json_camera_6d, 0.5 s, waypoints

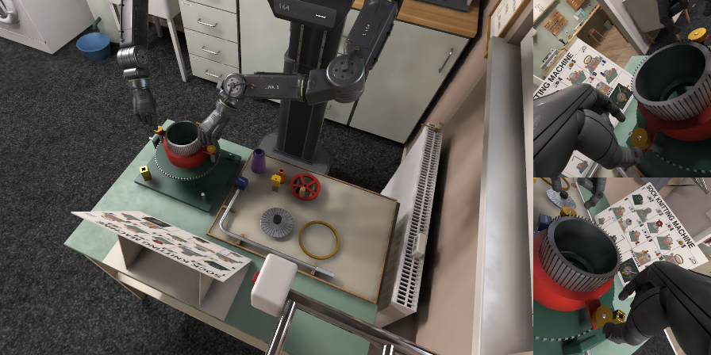R -363 -179 1038, -3 57 82, 26 80 -55, 21, tips 13 16 104, 13 63 105, 5 37 62, -8 34 55, -18 33 50. L -175 -117 999, -9 58 81, 75 -49 44, 24, tips 13 -13 104, 13 -65 105, 5 -36 62, -8 -34 55, -18 -32 50. Base. Camera 981, 4 -55 -83
{"right": {"position": [-0.363, -0.179, 1.038], "rotation": [0.965, -0.197, 0.172, 0.260, 0.796, -0.547], "gripper": 0.021, "thumb": [0.013, 0.016, 0.104], "index": [0.013, 0.063, 0.105], "middle": [0.005, 0.037, 0.062], "ring": [-0.008, 0.034, 0.055], "little": [-0.018, 0.033, 0.050]}, "left": {"position": [-0.175, -0.117, 0.999], "rotation": [-0.652, -0.649, 0.392, 0.753, -0.494, 0.435], "gripper": 0.024, "thumb": [0.013, -0.013, 0.104], "index": [0.013, -0.065, 0.105], "middle": [0.005, -0.036, 0.062], "ring": [-0.008, -0.034, 0.055], "little": [-0.018, -0.032, 0.050]}, "base": [0.000, 0.000, 0.000]}

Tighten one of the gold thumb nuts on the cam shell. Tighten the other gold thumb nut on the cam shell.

{"right": {"position": [-0.366, -0.176, 1.043], "rotation": [0.956, -0.222, 0.192, 0.291, 0.805, -0.517], "gripper": 0.024, "thumb": [0.013, 0.014, 0.105], "index": [0.013, 0.065, 0.106], "middle": [0.005, 0.037, 0.063], "ring": [-0.008, 0.033, 0.055], "little": [-0.018, 0.033, 0.051]}, "left": {"position": [-0.177, -0.107, 1.006], "rotation": [-0.729, -0.588, 0.352, 0.684, -0.596, 0.421], "gripper": 0.024, "thumb": [0.013, -0.014, 0.104], "index": [0.013, -0.065, 0.105], "middle": [0.005, -0.036, 0.062], "ring": [-0.008, -0.034, 0.056], "little": [-0.018, -0.033, 0.050]}, "base": [0.000, 0.000, 0.000]}
